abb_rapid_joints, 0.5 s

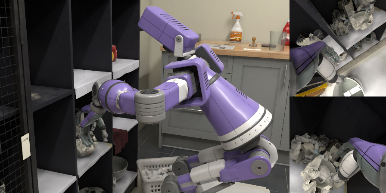R joints 90 7 -64 95 1 -84 62, 620 81 652, 27 2 -96, 96 7 27, 66, tips 15 6 124, 21 88 125, 4 87 125, -12 88 122. L joints 118 89 -81 129 76 -72 39, 426 323 701, -31 0 -95, -95 5 31, 55, tips 15 -12 124, 21 -82 125, 4 -82 125, -12 -83 122. Torso joints 175. Camera -152 1439 1245, 31 -91 -27, -94 -33 2
T_ROB_R: MoveAbsJ [89.7,6.8,-64.3,95.1,0.8,-84.2,61.7], vmax, fine, tool0;
T_ROB_R: g_MoveTo 66.3;
T_ROB_R: Set_thumb [15.1,6.2,124.3];
T_ROB_R: Set_index [20.9,87.7,125.3];
T_ROB_R: Set_middle [4.1,87.3,125.3];
T_ROB_R: Set_ring [-12.4,87.9,121.7];
T_ROB_L: MoveAbsJ [117.6,89.4,-80.6,129.1,76.0,-71.7,39.3], vmax, fine, tool0;
T_ROB_L: g_MoveTo 54.8;
T_ROB_L: Set_thumb [15.4,-12.2,124.4];
T_ROB_L: Set_index [20.9,-81.8,125.3];
T_ROB_L: Set_middle [4.1,-82.1,125.3];
T_ROB_L: Set_ring [-12.3,-82.8,121.5];
Set_torso [175.0];

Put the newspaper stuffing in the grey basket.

T_ROB_R: MoveAbsJ [89.2,4.0,-63.1,85.4,2.8,-80.1,61.1], vmax, fine, tool0;
T_ROB_R: g_MoveTo 67.0;
T_ROB_R: Set_thumb [15.1,5.8,124.2];
T_ROB_R: Set_index [20.9,87.8,125.3];
T_ROB_R: Set_middle [4.1,87.0,125.3];
T_ROB_R: Set_ring [-12.4,88.2,121.7];
T_ROB_L: g_MoveTo 54.2;
T_ROB_L: Set_thumb [15.4,-12.9,124.4];
T_ROB_L: Set_index [20.9,-81.5,125.3];
T_ROB_L: Set_middle [4.0,-82.3,125.3];
T_ROB_L: Set_ring [-12.3,-82.6,121.5];
